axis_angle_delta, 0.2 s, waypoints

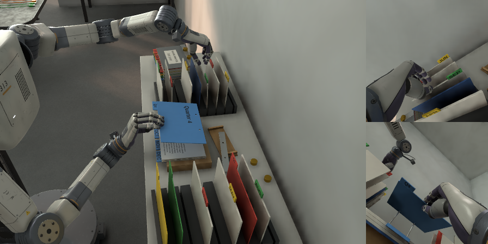R 542 61 127, 98 21 2, -5 16 99, 0, tips 16 42 124, 21 54 126, 3 52 124, -13 50 121, -27 49 108. L 684 353 191, 17 3 -99, -97 -19 -17, 10, tips 15 -34 124, 21 -59 126, 4 -60 125, -12 -60 122, -28 -62 109. Base. Camera 644 -739 818, -2 76 -65, 100 3 0

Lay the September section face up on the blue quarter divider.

right position: 0.0 0.0 -1.4; rotation: -0.32 0.85 -0.43 0.3; thumb: 0.3 3.6 -2.1; index: -0.2 -2.4 -1.2; middle: 0.1 -0.6 -0.3; ring: 0.1 -0.5 -0.3; little: -0.1 0.1 0.1
left position: 0.0 0.0 -3.8; rotation: 0.29 -0.88 -0.38 0.9; gripper: 0.9; thumb: 0.0 -0.2 0.0; index: 0.0 0.3 0.0; middle: 0.0 0.2 0.0; ring: 0.0 0.3 0.0; little: 0.0 0.3 0.0
base: 0.0 0.0 0.0
